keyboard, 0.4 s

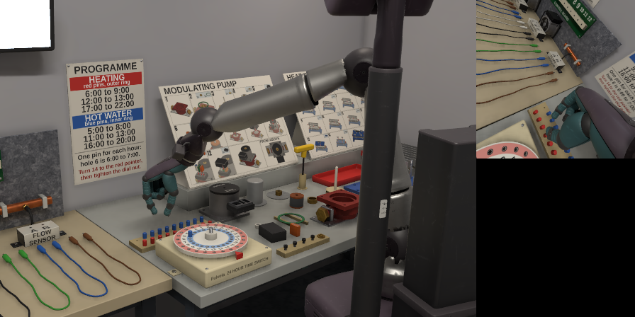R -173 488 1231, 1 100 0, -96 1 30, 7, tips 15 31 124, 15 63 126, 7 43 74, -10 40 66, -21 39 59. Base. Camera 585, 0 28 96, 100 -1 0

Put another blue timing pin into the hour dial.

> a28 f55 w18 x1
